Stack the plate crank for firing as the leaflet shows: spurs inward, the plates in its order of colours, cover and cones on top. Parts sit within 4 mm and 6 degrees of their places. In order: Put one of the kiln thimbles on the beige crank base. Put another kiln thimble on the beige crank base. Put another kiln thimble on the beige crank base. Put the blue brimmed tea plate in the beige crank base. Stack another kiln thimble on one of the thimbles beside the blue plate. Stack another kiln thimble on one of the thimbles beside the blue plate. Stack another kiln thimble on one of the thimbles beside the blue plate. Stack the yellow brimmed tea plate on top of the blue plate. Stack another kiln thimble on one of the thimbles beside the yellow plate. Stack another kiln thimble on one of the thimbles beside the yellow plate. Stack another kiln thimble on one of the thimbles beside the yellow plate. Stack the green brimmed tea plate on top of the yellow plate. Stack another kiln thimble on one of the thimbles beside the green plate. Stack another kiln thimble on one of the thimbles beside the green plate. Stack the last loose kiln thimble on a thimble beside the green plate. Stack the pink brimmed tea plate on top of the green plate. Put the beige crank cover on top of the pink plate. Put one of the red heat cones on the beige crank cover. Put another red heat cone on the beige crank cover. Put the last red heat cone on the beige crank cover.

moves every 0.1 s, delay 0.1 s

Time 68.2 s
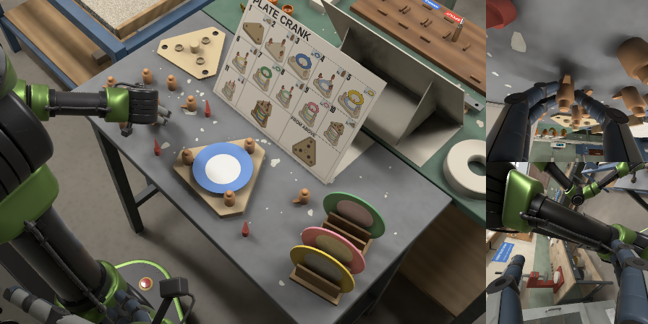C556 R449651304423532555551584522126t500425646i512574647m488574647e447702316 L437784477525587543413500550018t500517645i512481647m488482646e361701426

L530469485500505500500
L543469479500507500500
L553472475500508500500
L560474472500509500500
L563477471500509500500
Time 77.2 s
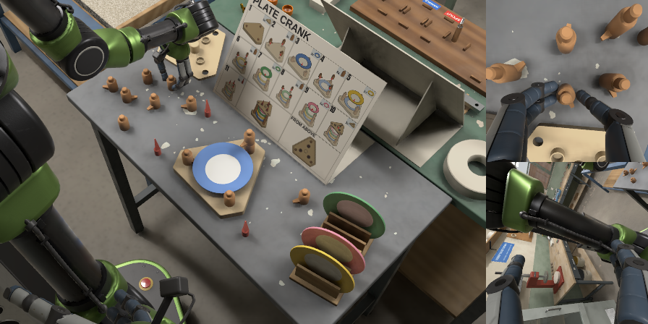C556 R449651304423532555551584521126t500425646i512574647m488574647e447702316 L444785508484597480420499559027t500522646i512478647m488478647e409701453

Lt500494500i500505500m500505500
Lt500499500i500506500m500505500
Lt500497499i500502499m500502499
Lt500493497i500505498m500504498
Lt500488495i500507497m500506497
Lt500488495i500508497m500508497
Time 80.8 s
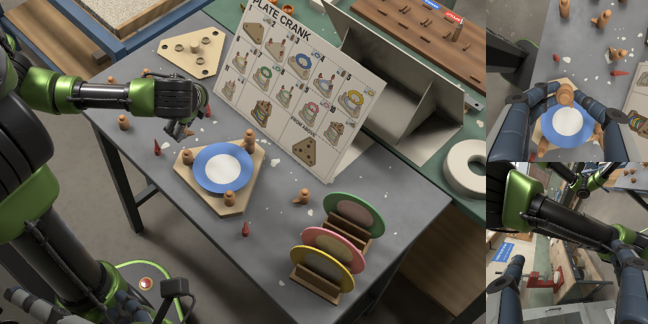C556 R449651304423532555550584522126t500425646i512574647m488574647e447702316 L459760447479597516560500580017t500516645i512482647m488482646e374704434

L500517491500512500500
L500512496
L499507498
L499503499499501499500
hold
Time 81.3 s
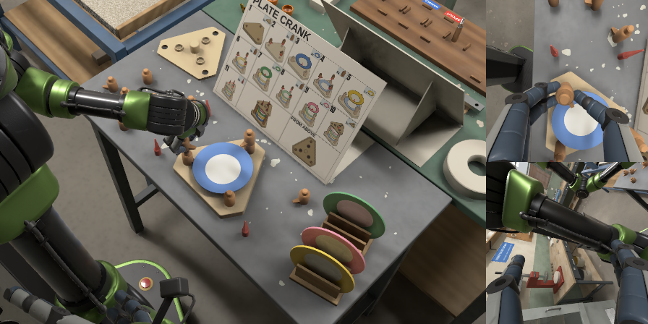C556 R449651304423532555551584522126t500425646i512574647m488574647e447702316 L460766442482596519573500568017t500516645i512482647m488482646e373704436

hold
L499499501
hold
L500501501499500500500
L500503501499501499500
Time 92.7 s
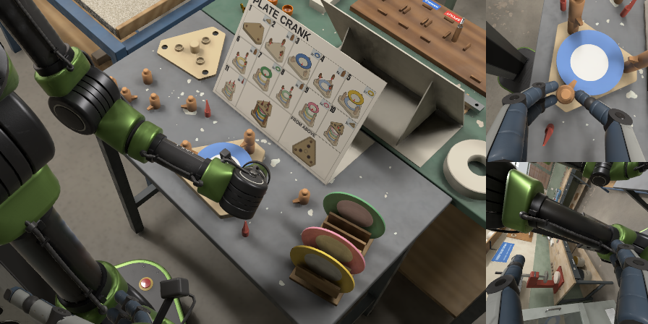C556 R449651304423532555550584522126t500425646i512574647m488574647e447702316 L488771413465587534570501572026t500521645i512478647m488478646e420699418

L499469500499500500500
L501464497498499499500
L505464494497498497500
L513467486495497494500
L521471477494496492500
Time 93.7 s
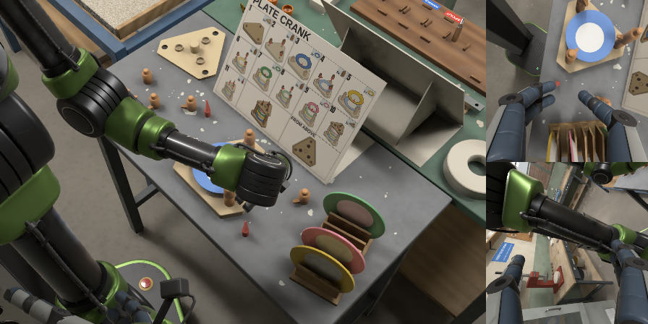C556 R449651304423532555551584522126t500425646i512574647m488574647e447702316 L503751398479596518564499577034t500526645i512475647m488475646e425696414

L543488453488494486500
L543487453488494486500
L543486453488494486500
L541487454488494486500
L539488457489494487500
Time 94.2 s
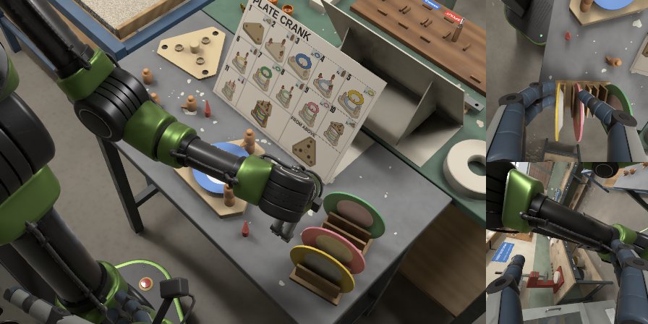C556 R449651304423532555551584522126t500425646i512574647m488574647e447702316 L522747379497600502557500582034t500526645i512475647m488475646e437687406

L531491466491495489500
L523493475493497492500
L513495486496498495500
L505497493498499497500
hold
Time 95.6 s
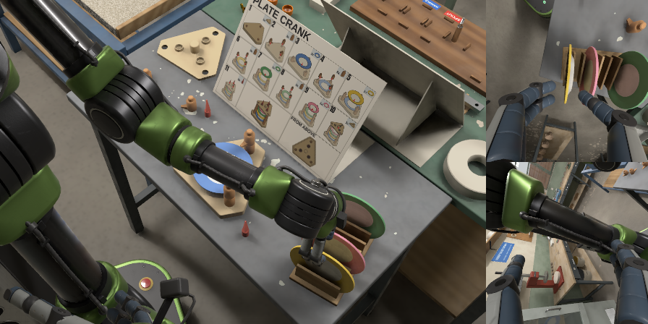C556 R449651304423532555551584522126t500425646i512574647m488574647e447702316 L534744366510599492552502585034t500526645i512475647m488475646e444679400

hold
hold
L500504500i500501499
L500509500499500500500t500496499i500504499m500502500
L501516499499501500500t500498500i500503500
L501521499i500501500m500501500
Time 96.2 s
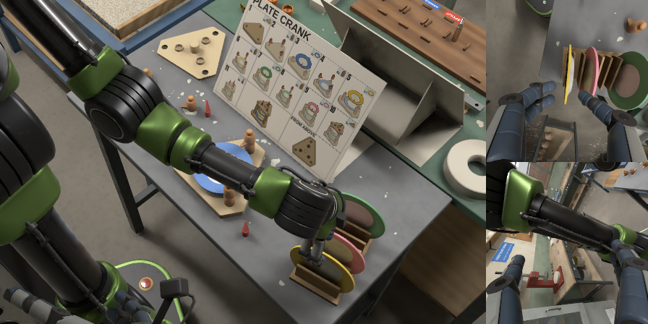C556 R449651304423532555551584522126t500425646i512574647m488574647e447702316 L534745366510599492552502585032t500525645i512476646m488475646e445679400

L501520499t500495499i500504499m500504499
L501516499t500500501i500501500m500500501
L499510500t500497500i500503500m500503500
Lt500501501i500499501m500501501
Lt500497499i500501500m500502499
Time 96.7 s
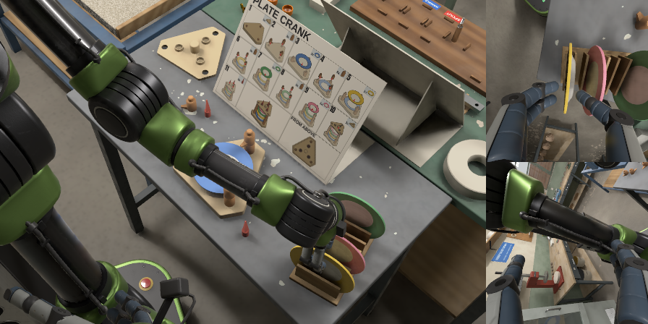C556 R449651304423532555551584522126t500425646i512574647m488574647e447702316 L535752366510599491553502585026t500522645i512480646m488478646e447676398

Lt500501500i500499500m500501500
hold
hold
Lt500496500i500504500m500504500
hold
Lm500504500
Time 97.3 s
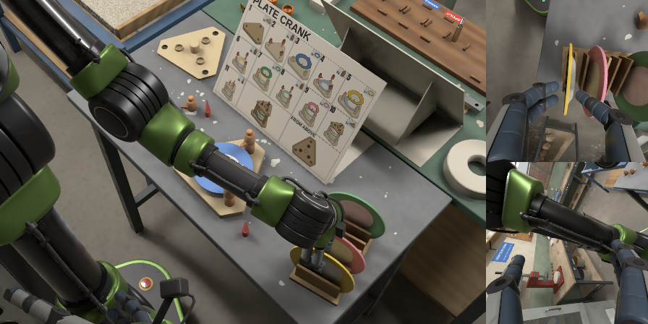C556 R449651304423532555551584522126t500425646i512574647m488574647e447702316 L535753366510599491553502585022t500520645i512481646m488481646e447676398

Lt500496500i500504500m500504500
Lt500496500i500504500m500504500
Li500504500m500504500
Lt500496500i500504500m500504500
Lt500496500i500504500m500504500
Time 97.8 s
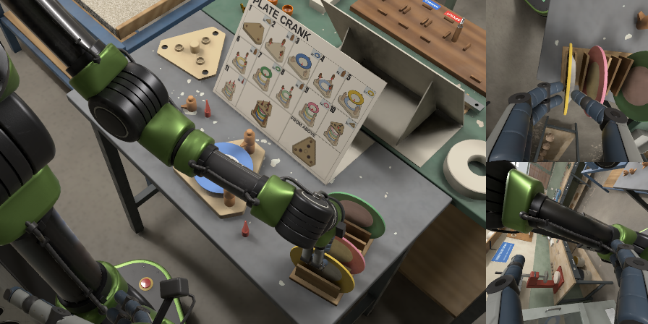C556 R449651304423532555551584522126t500425646i512574647m488574647e447702316 L535753366510599491553502585010t500514645i512487646m488487646e447676398

Li500504500m500504500
Lt500496500i500504500m500504500
Lt500496500i500504500m500504500
Lt500501500i500504500m500505500
Lt500495498i500504498m500504498
Lt500483491i500512494m500513494
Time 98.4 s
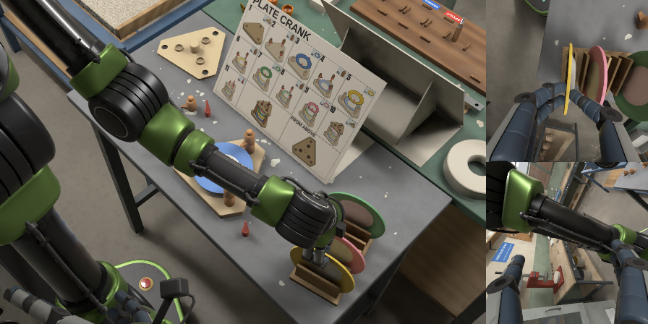C556 R449651304423532555551584522126t500425646i512574647m488574647e447702316 L535753366510599491553502585002t500511646i512492647m488492647e447676398

L499498501t500472483i500520489m500520489
L499495501t500471481i500522488m500522487
L499486501t500472482m500523487
L499474501i500522488
L499460501
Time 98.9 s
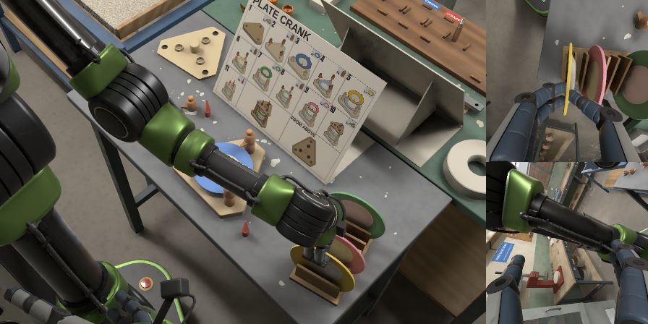C556 R449651304423532555550584522126t500425646i512574647m488574647e447702316 L535751366510599491553502585000t500508644i512493646m488493646e447677398

L498448501t500473483
L498440501
L498435500
L498436501499500500500
L497440502499499500500
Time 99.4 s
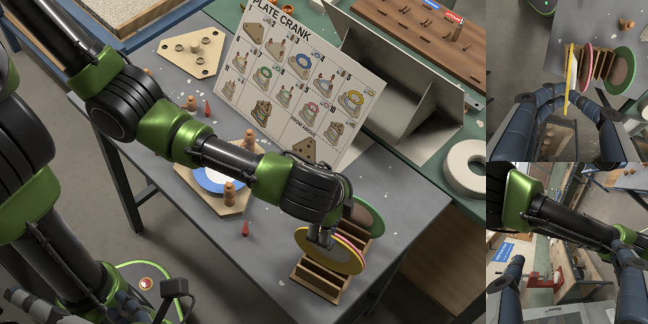C556 R449651304423532555550584522126t500425646i512574647m488574647e447702316 L535729366510599491553502585000t500508644i512493646m488493646e445679400

L494450508497498501500
L489462516494496502500
L482477528490494504500
L474491540487492505500
L468503550484490505500
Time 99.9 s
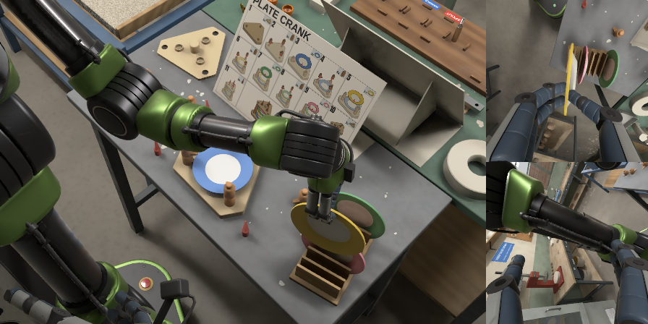C556 R449651304423532555550584522126t500425646i512574647m488574647e447702316 L531713371509598484548510587000t500508644i512493646m488493646e445680402

L464511557482489506500
L464515561481488506500
L466517563481488507500
L468518565481487506500
L470518566480487506500
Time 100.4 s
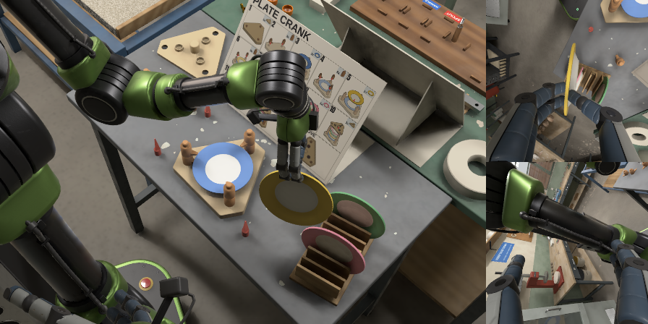C556 R449651304423532555551584522126t500425646i512574647m488574647e447702316 L518718393506592461533535588000t500508644i512493646m488493646e433693419

L470518566480487506500
L469518566480488507500
L465517564480488507500
L460517561480488506500
L455517557480487506500t500474484i500523487m500524486
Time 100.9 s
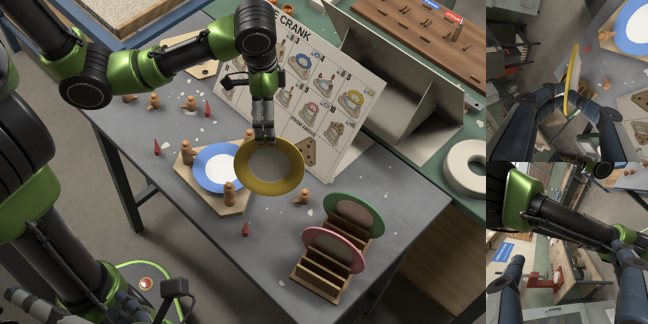C556 R449651304423532555551584522126t500425646i512574647m488574647e447702316 L505725419508578438514561578000t500507643i512492646m488493646e419700434

L452517553481487506500
L450519549481487506500
L451522545481488506500
L457526538483489505500
L467528529486491504500
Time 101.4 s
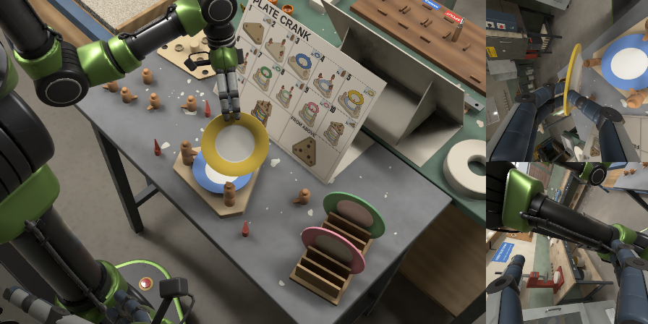C556 R449651304423532555551584521126t500425646i512574647m488574647e447702316 L486733439515559421496580559000t500507643i512492646m488493646e402704438

L478527519490494503500
L487521510494496502500t500475485
L493514504
hold
L498503501
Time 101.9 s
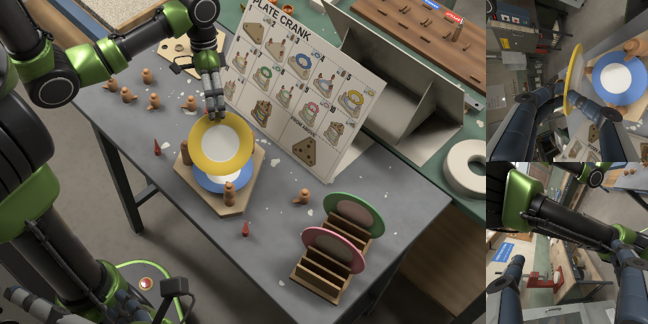C556 R449651304423532555551584521126t500425646i512574647m488574647e447702316 L479742445520550416489586549000t500507643i512492646m488493646e397705438

hold
hold
L499499500499500500500
L499499500
hold
hold
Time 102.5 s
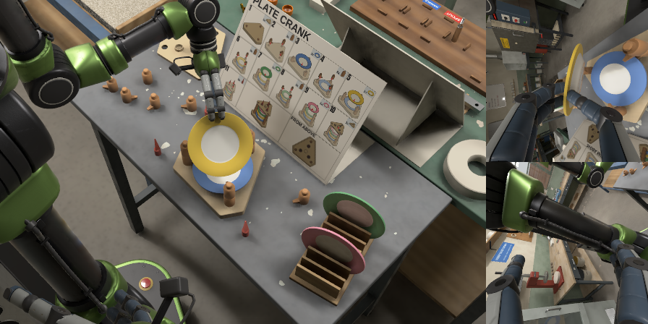C556 R449651304423532555551584521126t500425646i512574647m488574647e447702316 L479743445520550416489587549000t500507643i512492646m488493646e396705438

L499502500t500476486i500524486
L499505499500500499500
L500509498
L500512497500500498500
L500512496
L499510495
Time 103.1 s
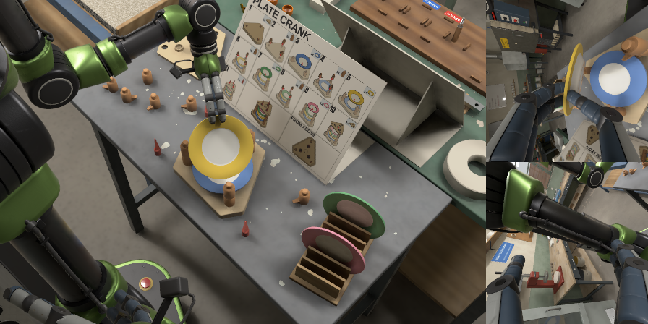C556 R449651304423532555551584522126t500425646i512574647m488574647e447702316 L479745444520550416490587549000t500507643i512492646m488493646e396705438

L500508495
L500506496
L500505496
L499504497
L499502498
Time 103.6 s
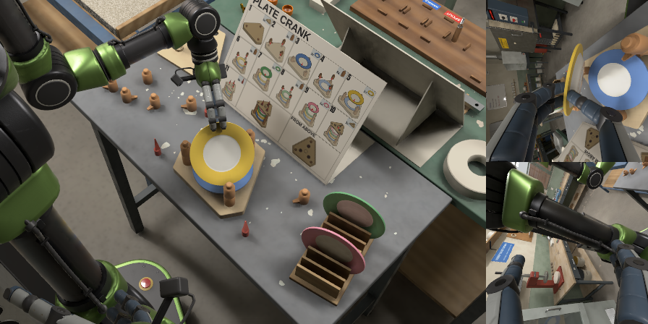C556 R449651304423532555551584522126t500425646i512574647m488574647e447702316 L480749442521550416490587549000t500507643i512492646m488493646e395705437

hold
Lt500476487m500525485
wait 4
L499500500
hold
hold
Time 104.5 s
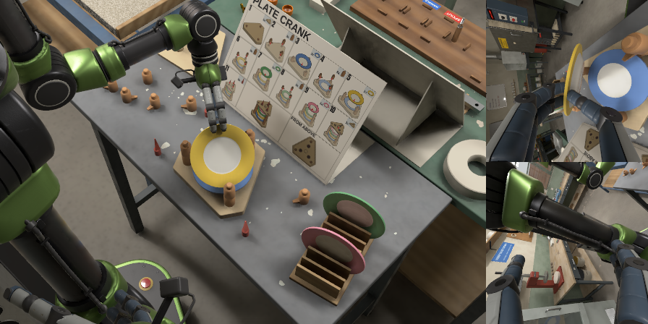C556 R449651304423532555551584522126t500425646i512574647m488574647e447702316 L480750442521550416490587549000t500507643i512492646m488493646e395705437

hold
L499500500t500488494i500513493m500513493
Lt500499500i500501500m500501500
L499501501t500501500i500499500m500499500
L498501502t500503500i500498500m500498500
L498504503t500504499i500497499m500497499
L498507505500501501500t500509500i500491499m500491499
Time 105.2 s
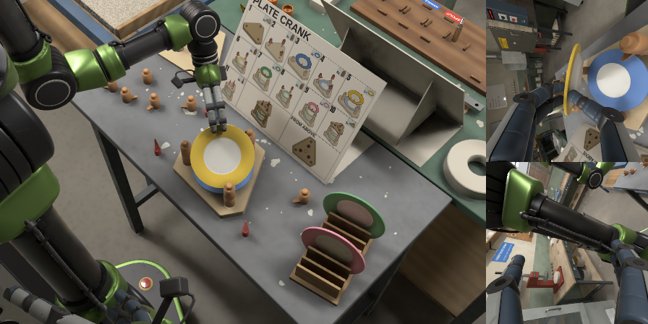C556 R449651304423532555551584521126t500425646i512574647m488574647e447702316 L480750442521550416490587549003t500510644i512490647m488490647e395705437

L498512508t500511501i500492500m500491500
L497516511500500502500t500511502
L496519512t500508502
L496521511t500505501
L496521510t500502501
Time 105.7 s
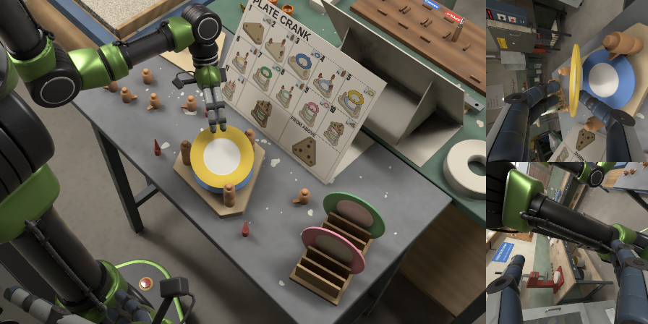C556 R449651304423532555551584521126t500425646i512574647m488574647e447702316 L479756446519550415489587548026t500525646i512482646m488482646e397705438

L497522509
L497520508t500498500
L498519506t500496499
L498518504t500495499
L498517503t500495499
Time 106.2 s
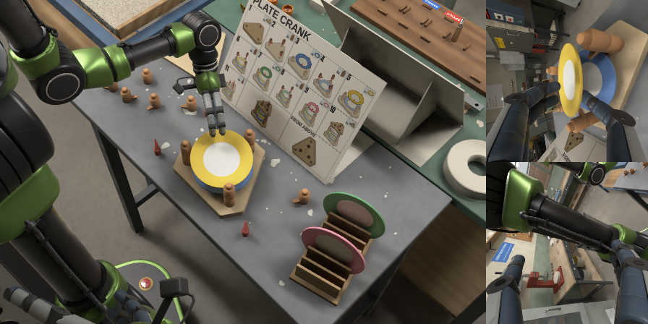C556 R449651304423532555551584521126t500425646i512574647m488574647e447702316 L478764449519550415489587548027t500525646i512482646m488481646e399704440

L498514503t500495499
L498510502
hold
L499502501
Lt500498500
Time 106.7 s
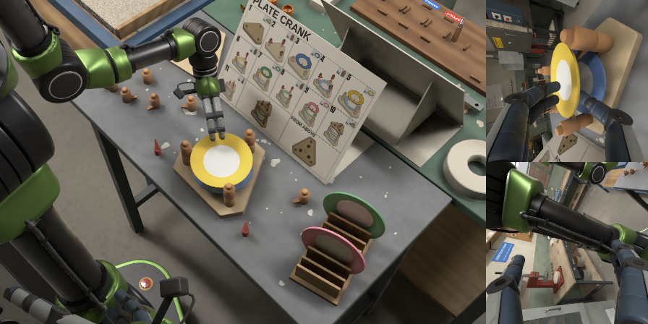C556 R449651304423532555551584521126t500425646i512574647m488574647e447702316 L478769450519550415489587548023t500521645i512482646m488481646e400704441

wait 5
Lt500499500
hold
hold
hold
Lt500500499
hold
hold
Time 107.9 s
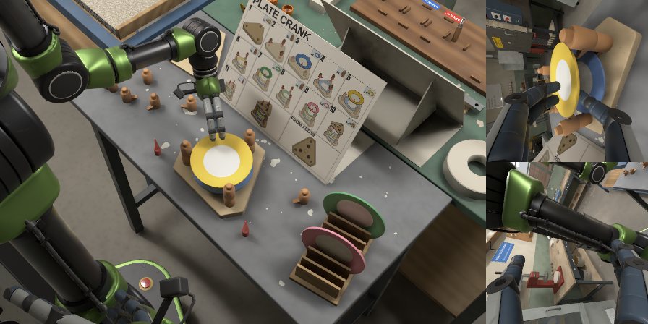C556 R449651304423532555551584521126t500425646i512574647m488574647e447702316 L478769450519550416489587549022t500521646i512482646m488481646e400704441

hold
Lt500499500
hold
hold
hold
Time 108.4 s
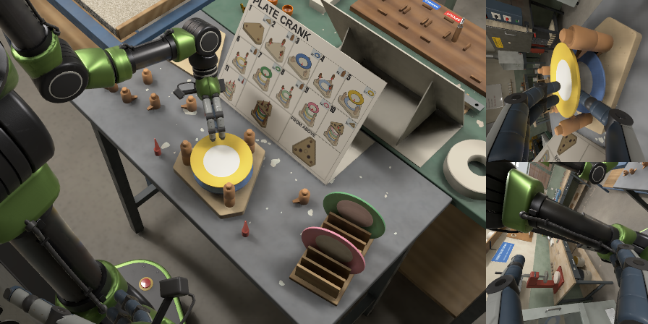C556 R449651304423532555551584521126t500425646i512574647m488574647e447702316 L478769450519550416489587549023t500522645i512482646m488481646e400704441

hold
hold
hold
Lt500498500
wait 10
Lt500500499
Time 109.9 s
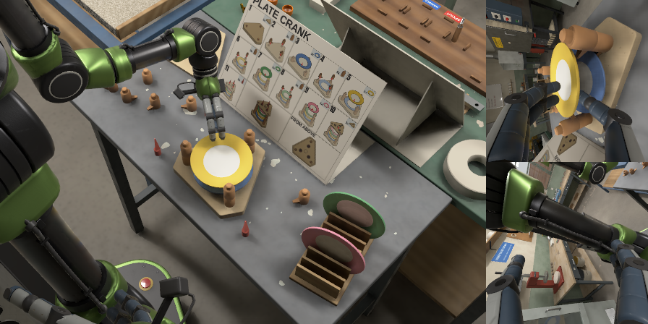C556 R449651304423532555551584522126t500425646i512574647m488574647e447702316 L478769450519550416489587549022t500521646i512482646m488481646e400704441

hold
hold
Lt500499500
hold
hold
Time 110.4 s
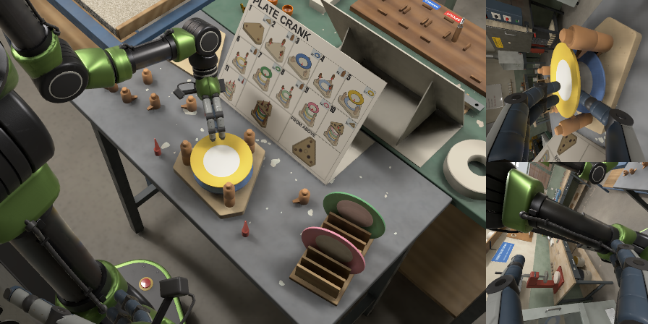C556 R449651304423532555551584521126t500425646i512574647m488574647e447702316 L478769450519550416489587549023t500522645i512482646m488481646e400704441

hold
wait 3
L499500500t500498500
L499501500
L499502500
L499504501
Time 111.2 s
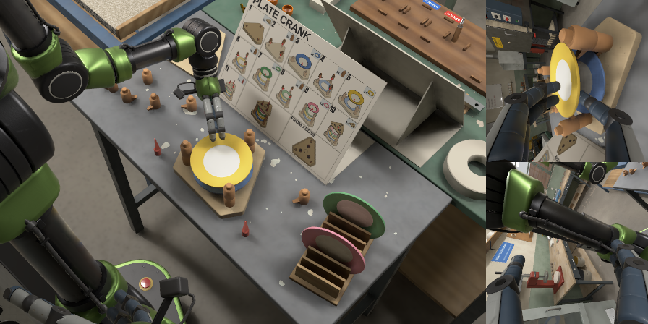C556 R449651304423532555551584521126t500425646i512574647m488574647e447702316 L478770450519550416489587549022t500521646i512482646m488481646e400704441

L498506501
L498508501
L499509501
L499508501
L499507502
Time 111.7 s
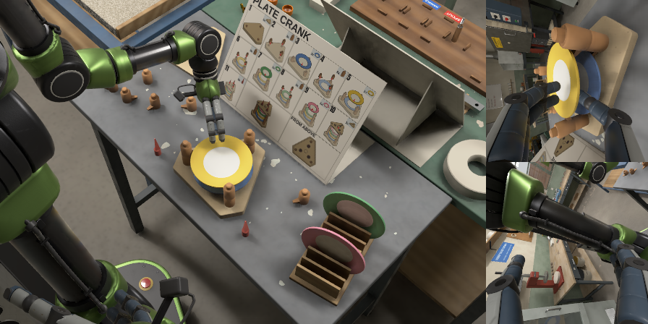C556 R449651304423532555551584521126t500425646i512574647m488574647e447702316 L478772450519550415489587548022t500521646i512482646m488481646e401704441

L497505506t500500499
L496503511501500499500t500499500
L496500515502500500500t500500501
L496498516505500501500t500500501
L496493514511500502500
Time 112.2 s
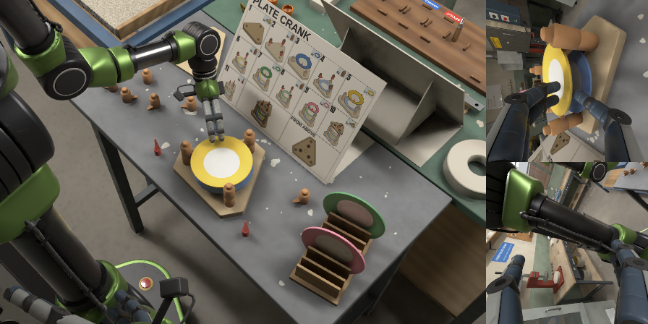C556 R449651304423532555551584522126t500425646i512574647m488574647e447702316 L477774453520550416489586549021t500520646i512482646m488481646e402704443

L497488511517500503500
L497482507521500504500t500500499
L498479503523500505500
L499480502521500504500
L499484500516500503500
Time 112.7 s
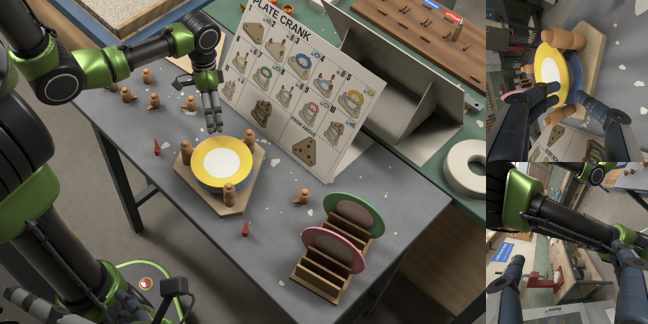C556 R449651304423532555551584522126t500425646i512574647m488574647e447702316 L476770457517568429485573567021t500520645i512482646m488481646e398705439

L499490500510500502500
hold
hold
L499499501
hold
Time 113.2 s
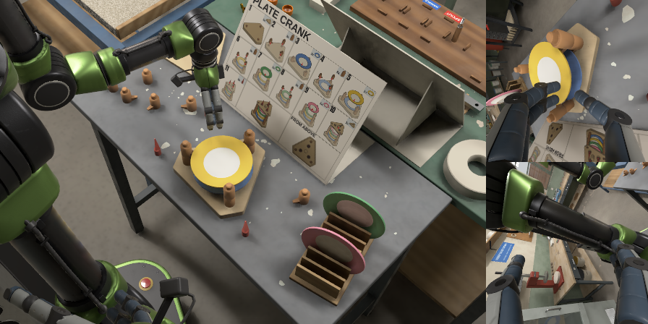C556 R449651304423532555551584522126t500425646i512574647m488574647e447702316 L476766458514579440482561577021t500520645i512482646m488481646e395705437

hold
L499498494502502500500t500504500i500495500m500496500
L498496486505504500500
L497492472509508499500
L496490460513511499500
L496489450516513499500
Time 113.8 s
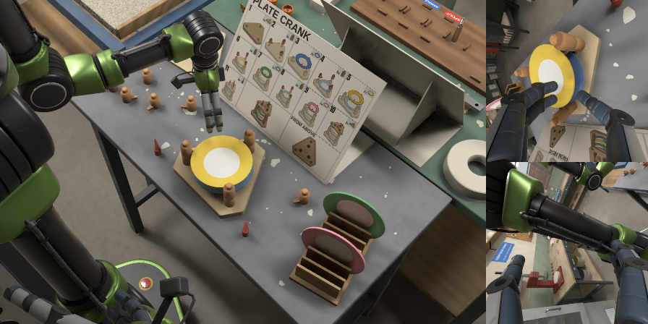C556 R449651304423532555551584521126t500425646i512574647m488574647e447702316 L476765454512582443485558580029t500524645i512478646m488478646e394705435

L495489445517514499500
L495492443518515499500
L494495442518516499500
L495499442518516499500
L495502442517516499500
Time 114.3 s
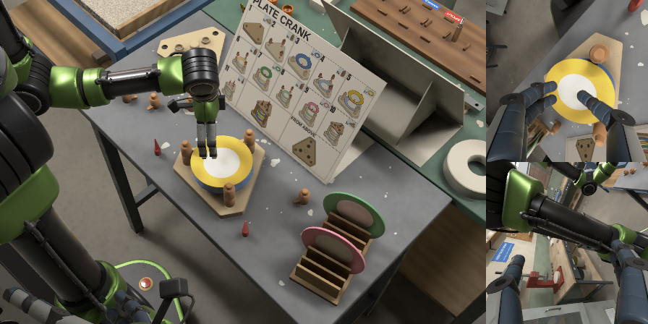C556 R449651304423532555551584522126t500425646i512574647m488574647e447702316 L475762433503593464503536593030t500524645i512477646m488477646e387705433

L495505443517515499500
L495506447516514499500
L495506456513512499500
L496504468509509499500
L497503482505505500500
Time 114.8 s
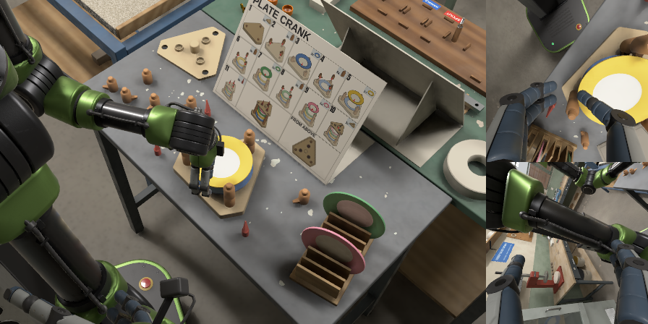C556 R449651304423532555551584522126t500425646i512574647m488574647e447702316 L474764411498599487523513597030t500524645i512477646m488477646e390705432

L498501492
hold
hold
hold
hold
L499504500
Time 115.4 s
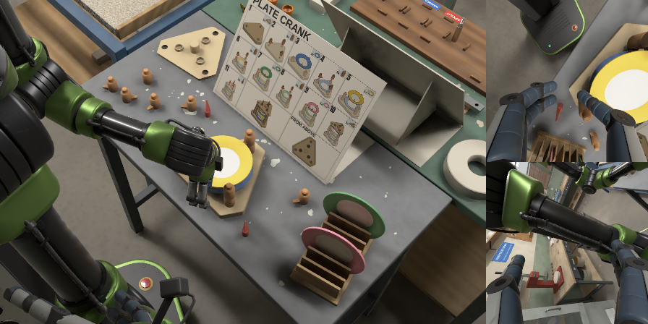C556 R449651304423532555551584522126t500425646i512574647m488574647e447702316 L473765407497600492527509596030t500524645i512477646m488477646e392705431

L499508500
L500515500
L500518501500500499500
L500519502
L500516502
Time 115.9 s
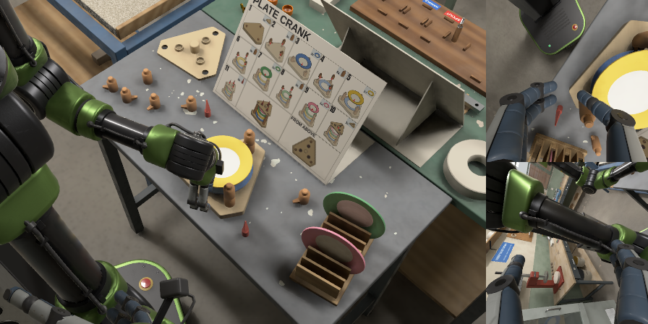C556 R449651304423532555551584522126t500425646i512574647m488574647e447702316 L473769407497600492527509596030t500524645i512477646m488477646e392705431

L500511504
L500506505
L500503505
L500501505
L500500504
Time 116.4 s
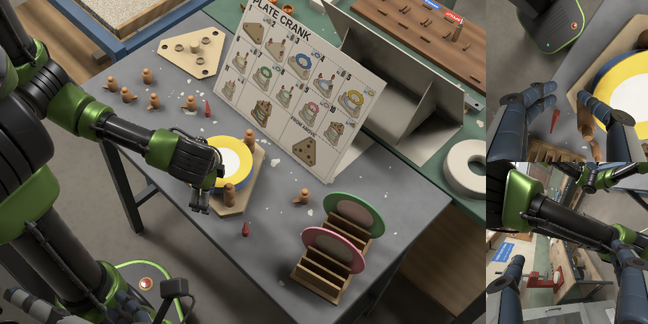C556 R449651304423532555551584522126t500425646i512574647m488574647e447702316 L474773408498600492527509596030t500524645i512477646m488477646e392705431

hold
hold
hold
Lt500501501
hold
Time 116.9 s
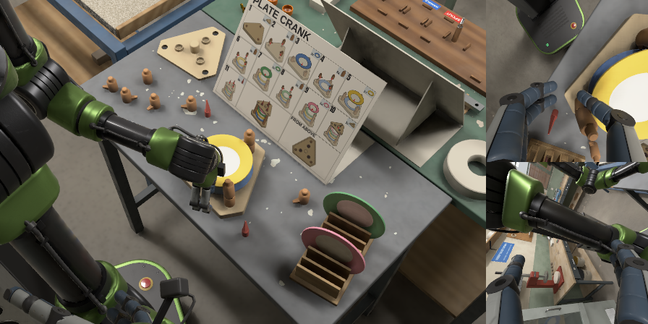C556 R449651304423532555551584522126t500425646i512574647m488574647e447702316 L474773409498600492527509596029t500524645i512477646m488477646e392705431

hold
hold
hold
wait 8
Lt500500499
hold
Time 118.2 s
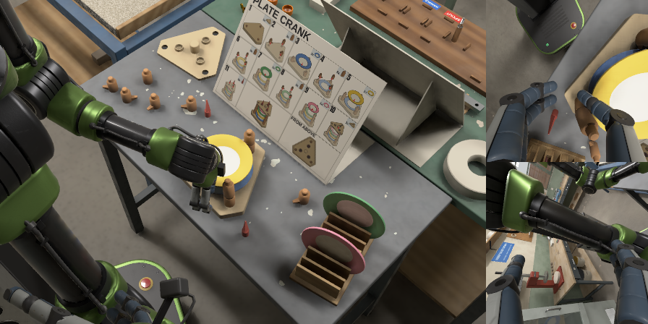C556 R449651304423532555551584522126t500425646i512574647m488574647e447702316 L474773409498600492527509596030t500524646i512477646m488477646e392705431

hold
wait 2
L498500500
L498499499
L497497497
L497493495
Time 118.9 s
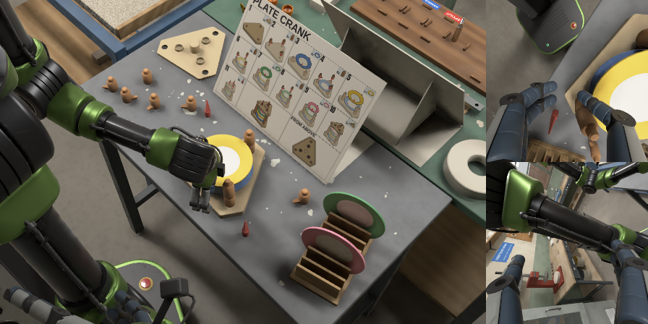C556 R449651304423532555551584522126t500425646i512574647m488574647e447702316 L474773409498600492527509596030t500524645i512477646m488477646e392705431

L497485495
L498479496
L498478498
L498480499
hold
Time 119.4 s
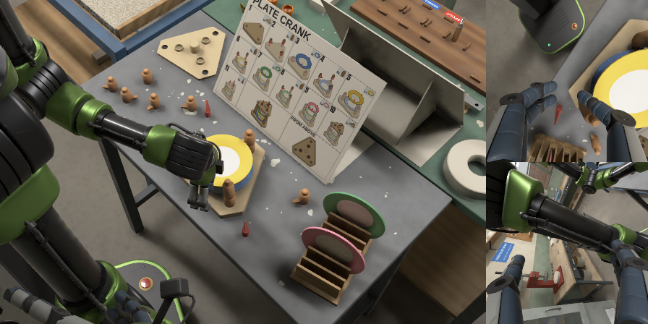C556 R449651304423532555551584522126t500425646i512574647m488574647e447702316 L474767407498600492527509596030t500524645i512477646m488477646e392705431

L498493500
hold
hold
hold
L501498502500497500500t500505500i500495500m500494500
L504495503501494500500t500510500i500490500m500490500
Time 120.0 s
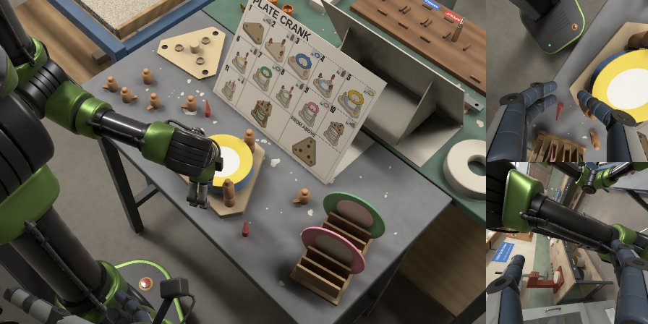C556 R449651304423532555551584522126t500425646i512574647m488574647e447702316 L473765407498600492527509596030t500524645i512477646m488477646e392705431

L509492505502488500500
L513489507503483500500
L518489509504479500500
L520491510504476500500m500499500
L521495511504476500500
